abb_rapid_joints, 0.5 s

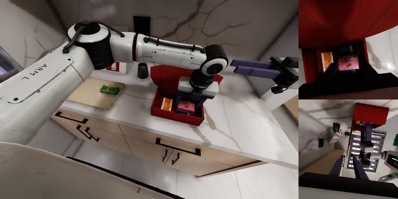R joints 66 45 -49 55 152 -89 98, 564 -198 1155, -1 100 0, -100 -1 0, 39. L joints 100 0 -99 79 90 -80 79, 492 -67 966, 21 0 -98, 0 -100 0, 75. Torso joints 379. Base. Head 16 48. Camera 146 22 1347, 65 19 -74, 28 -96 0
T_ROB_R: MoveAbsJ [66.3,44.7,-49.4,54.6,152.3,-88.5,98.5], vmax, fine, tool0;
T_ROB_R: g_MoveTo 38.8;
T_ROB_L: MoveAbsJ [99.9,-0.4,-99.5,78.9,89.8,-80.5,79.4], vmax, fine, tool0;
T_ROB_L: g_MoveTo 75.0;
Set_torso [379.0];
Set_base [0.0,0.0,0.0];
Set_head [16.0,47.8];

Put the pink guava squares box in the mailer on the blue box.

T_ROB_L: MoveAbsJ [99.2,-0.4,-100.0,79.1,89.1,-80.0,79.7], vmax, fine, tool0;
T_ROB_L: g_MoveTo 86.0;
